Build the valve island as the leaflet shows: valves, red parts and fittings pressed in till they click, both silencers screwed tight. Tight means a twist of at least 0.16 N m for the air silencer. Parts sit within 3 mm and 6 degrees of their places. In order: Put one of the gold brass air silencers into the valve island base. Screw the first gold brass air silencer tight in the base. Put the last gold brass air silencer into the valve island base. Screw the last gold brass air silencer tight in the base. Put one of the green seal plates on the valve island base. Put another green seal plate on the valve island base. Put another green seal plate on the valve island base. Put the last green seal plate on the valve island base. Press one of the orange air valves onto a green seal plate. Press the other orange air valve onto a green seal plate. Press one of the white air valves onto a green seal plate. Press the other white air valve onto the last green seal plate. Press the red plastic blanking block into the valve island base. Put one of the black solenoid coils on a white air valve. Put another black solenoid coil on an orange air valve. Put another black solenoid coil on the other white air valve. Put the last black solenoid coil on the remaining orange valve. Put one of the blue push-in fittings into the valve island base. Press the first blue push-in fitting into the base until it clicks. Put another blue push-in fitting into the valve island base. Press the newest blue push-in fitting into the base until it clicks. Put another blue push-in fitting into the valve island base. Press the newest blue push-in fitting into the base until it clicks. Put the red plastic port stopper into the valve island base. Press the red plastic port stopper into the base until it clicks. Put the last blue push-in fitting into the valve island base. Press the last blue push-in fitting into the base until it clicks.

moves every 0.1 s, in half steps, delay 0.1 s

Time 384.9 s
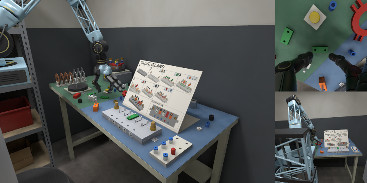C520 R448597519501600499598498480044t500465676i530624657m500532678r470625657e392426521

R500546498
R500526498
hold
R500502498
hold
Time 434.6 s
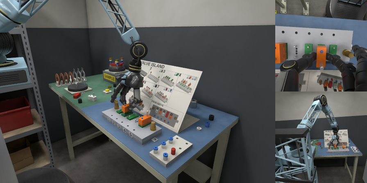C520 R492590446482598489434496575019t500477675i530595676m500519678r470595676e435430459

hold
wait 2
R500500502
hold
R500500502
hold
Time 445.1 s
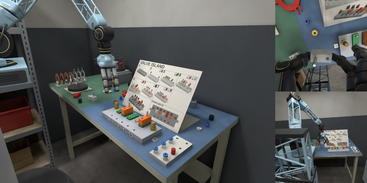C520 R463573480500600500527500404051t500462675i530595676m500535678r470596676e393421514

R578486389498582500500
R583490392496580501500
R587498394496580501500e590572496
R590510398496578501500e598582491
R587528406498574498500e600586481
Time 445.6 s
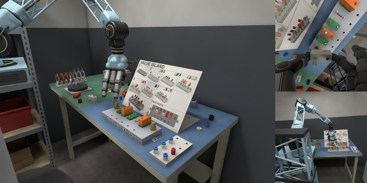C520 R482570454498600499462499408051t500462675i530595677m500535678r470596676e410434514

R569558428498556498500e590584480
R546582454498538498500e574580482
R524582481500518498500e549560490
R507562495
R498532500
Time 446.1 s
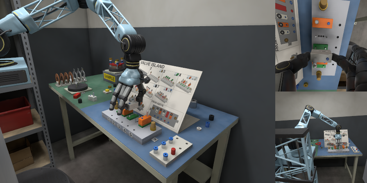C520 R498587438497600499425497434051t500462675i530595677m500535678r470596676e433456509

R498510502
hold
hold
R498502500498500498500
R498506500
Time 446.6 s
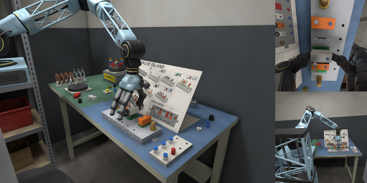C520 R498590438498600499426498433051t500462675i530595677m500535678r470596676e433457509

R498508502
R500510502
R500510500
R500512500
R500512500
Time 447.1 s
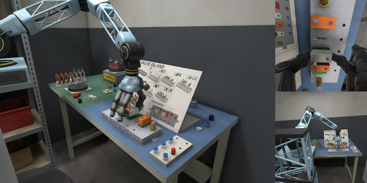C520 R498592438499600498426498433051t500462675i530595677m500535678r470596676e434458510

R500512500
R500510500
R500510500
R500516500
R500520500
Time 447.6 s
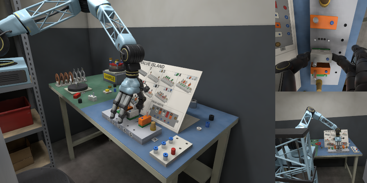C520 R498594438499600498426498433051t500462675i530595677m500536678r470596676e435459509

R500522500
R500524500
R498520500
R498516500
R498512500
R498506500
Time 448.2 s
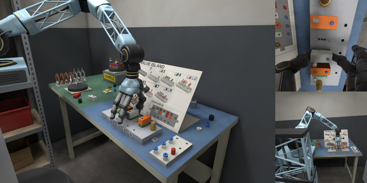C520 R498594438499600498426498433051t500462675i530595677m500536677r470596676e435459509

R498502500
R498498500
R498496500
R500496500
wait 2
R500498500t500519495m500471491
Rt500502500m500497500e499504506
Rt500499500m500500501
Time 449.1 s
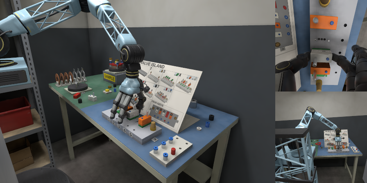C520 R498594438499600498426498433052t500461675i530595677m500536678r470596676e435459509

Rm500500499
R498498500t500499500m500500499
R500492500
R501476504t500496500m500503500
R499460510500496500500t500492500i500515492m500508500r500514492
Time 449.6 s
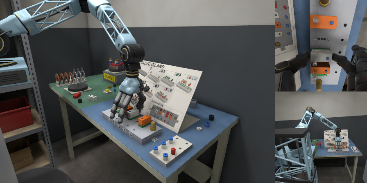C520 R498593438499600498426497433057t500459676i530595677m500539678r470596676e434458510

R487450536500480498500i500519489m500509500r500520488
R470450566500464498500t500496500i500519489m500505500r500522486e436446535
R447462588498450498500i500516489m500501500r500516489e419440543
R430476594498440498500i500511491r500510492e410436540
R419486593498436498500m500499500
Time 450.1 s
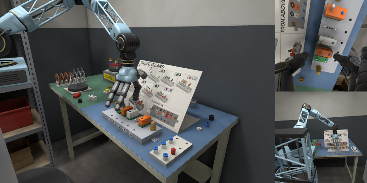C520 R490582452501600497447498415071t500452676i530619662m500547678r470621660e417443517

R415492592498434498500i500505496r500503497
R413496592496434501500
R411498590496434501500r500503497e411446514
R408500587496436501500r500504496e412450509
R408500587496436501500e414452503
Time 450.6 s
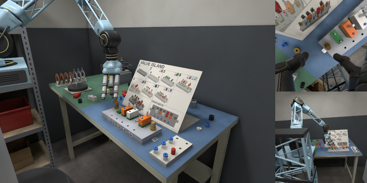C520 R468580476505600496505496400070t500453676i530624658m500546678r470622660e393427521

R408502585494436501500e417454499
R406504583494434501500r500503497e421458496
R406506583494436501500e425462496
R405508579494436501500e429470495
R411514574494440501500e439478498
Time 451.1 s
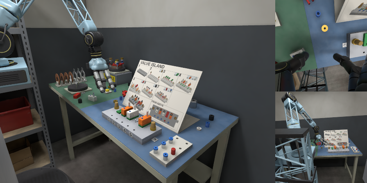C520 R444581498509599494559490420070t500453676i530624657m500546678r470621660e372417520

R422520565494448501500r500503497e454488502
R447528543496466501500e485500506
R471534522498482502500e511508507
R489524507500492502500r500503497e521508503
Re512502498
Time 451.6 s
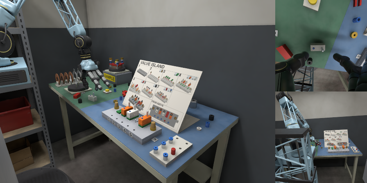C520 R429588509510599493583487445070t500453676i530624657m500546678r470620661e368417522

Rr500503497
Rr500503497
R502500500r500506494
Rr500507494
R502500500
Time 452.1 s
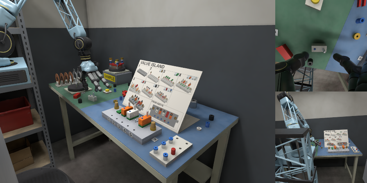C520 R429588510510599493583488446070t500453676i530624657m500546678r470618663e369417521

Rr500505496
Rr500502498
Rr500501499
hold
hold
R500516500
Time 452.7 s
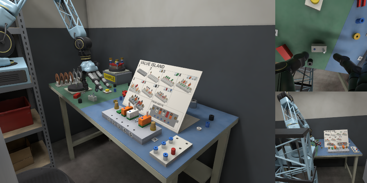C520 R429588510510599493583488445070t500453676i530624657m500546678r470624657e369417521

R500532500
R500550500
R500558502
R500554500
R502540500e563518486
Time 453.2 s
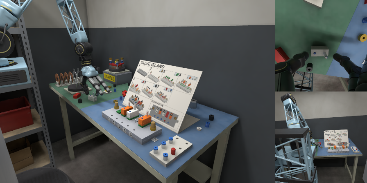C520 R429599510510599493583487446070t500453676i530624657m500546678r470624657e383423523

R500520498e539508487
Re517500490
hold
hold
R500502500t500502500m500498500
